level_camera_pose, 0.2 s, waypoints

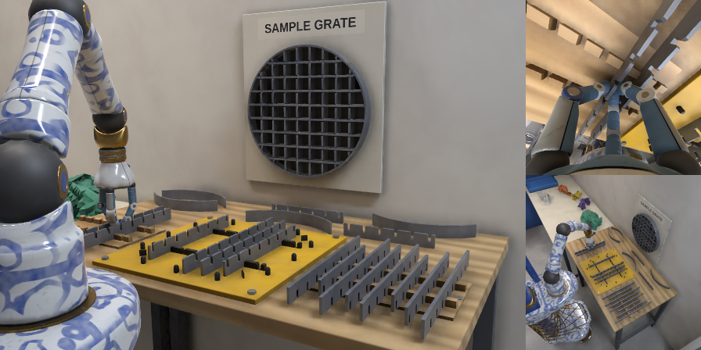R -345 326 1171, 0 100 0, 86 0 -51, 1, tips 0 -12 146, 5 4 146, -6 4 145. Base. Camera 354, 0 18 98, 100 2 0
R414581543500600500586500449001t500500500i500500500m500500500 B500500500

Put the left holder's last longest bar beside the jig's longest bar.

R414581543500600500586500449034t500528481i468481467m531482470
